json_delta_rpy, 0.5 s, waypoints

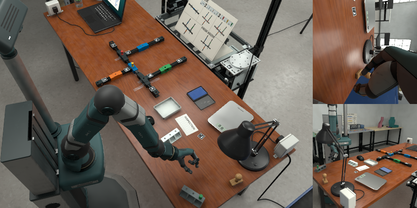R 539 -136 100, 34 -60 -72, 88 48 0, 14, tips 15 26 124, 15 67 125, 6 44 74. Base. Camera 237 -612 1277, 16 59 -79, 97 -25 0

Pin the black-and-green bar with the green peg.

{"arm": {"position": {"x": 0.6, "y": -115.0, "z": -1.1}, "rotation": {"roll": -0.4, "pitch": 0.0, "yaw": -11.7}, "grip": 0.14, "thumb": {"thumb_x": -0.1, "thumb_y": -0.6, "thumb_z": 0.3}, "index": {"index_x": 0.3, "index_y": 0.4, "index_z": 0.4}, "middle": {"middle_x": 0.3, "middle_y": 0.2, "middle_z": -0.3}}, "base": {"forward": -0.2, "left": 0.0, "turn_left": 0.0}}
